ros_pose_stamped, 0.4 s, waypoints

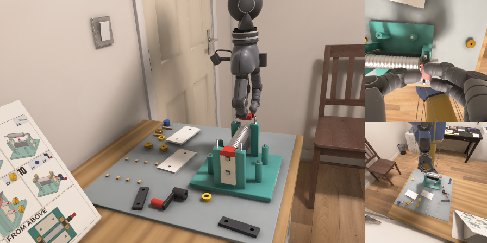R 664 -107 141, -1 1 -100, -38 -92 0, 8, tips 0 -19 159, 15 5 158, -15 18 162. Camera 778 612 429, 6 -92 -38, -100 -4 -8
pose: {position: {x: 0.6638, y: -0.1067, z: 0.1412}, orientation: {x: -0.981, y: 0.194, z: 0.003, w: 0.003}}
gripper: {position: 0.0081}
thumb: {thumb_x: 0.0000, thumb_y: -0.0191, thumb_z: 0.1591}
index: {index_x: 0.0152, index_y: 0.0050, index_z: 0.1579}
middle: {middle_x: -0.0152, middle_y: 0.0182, middle_z: 0.1616}

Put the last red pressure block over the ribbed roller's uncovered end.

pose: {position: {x: 0.6641, y: -0.1072, z: 0.1382}, orientation: {x: -0.981, y: 0.194, z: 0.003, w: 0.001}}
gripper: {position: 0.0000}
thumb: {thumb_x: 0.0000, thumb_y: -0.0132, thumb_z: 0.1550}
index: {index_x: 0.0152, index_y: 0.0054, index_z: 0.1577}
middle: {middle_x: -0.0152, middle_y: 0.0083, middle_z: 0.1560}
